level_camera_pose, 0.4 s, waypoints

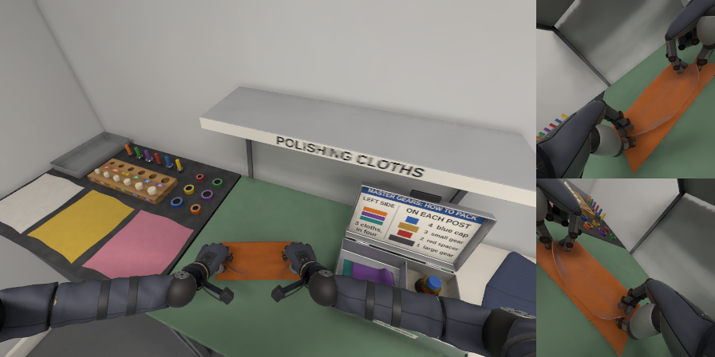R 69 694 356, -7 97 24, -27 -25 93, 12, tips 16 35 125, 25 63 128, 6 60 126, -10 42 59, -21 40 54. L -134 694 352, 9 97 25, -30 26 -92, 10, tips 16 -36 126, 25 -63 128, 7 -60 126, -10 -41 60, -21 -40 53. Head 0 43. Camera 721, 0 68 73, 100 0 0
R517674339493597524473475593012t500500500i500500500m500500500r500500500l500500500 L467673338509597525470526408010t500500500i500500500m500500500r500500500l500500500 E500500

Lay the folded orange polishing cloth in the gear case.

R517673338493597524473475593071t499469500i499527497m500530499r500499506l501500505 L467673337509596525470526408071t499533498i499474497m500470499r500500504l500501506
